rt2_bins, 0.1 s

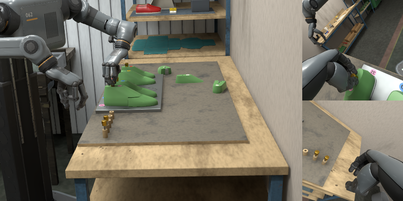R 561 -320 169, 0 0 -100, 94 35 0, 25, tips 17 26 123, 25 67 125, 6 67 124, -13 40 66. L 430 56 129, 1 -2 -100, 0 100 -2, 6, tips 17 -35 123, 24 -58 124, 6 -58 124, -14 -43 56. Base. Camera 1518 -1314 634, -52 79 -32, 84 54 -4

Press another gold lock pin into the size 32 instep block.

0 128 128 128 128 128 128 188 128 128 128 128 128 128 128 128 128 128 128 128 128 128 127 128 128 128 255 126 140 136 129 121 132 128 122 132 128 128 128 128 128 128
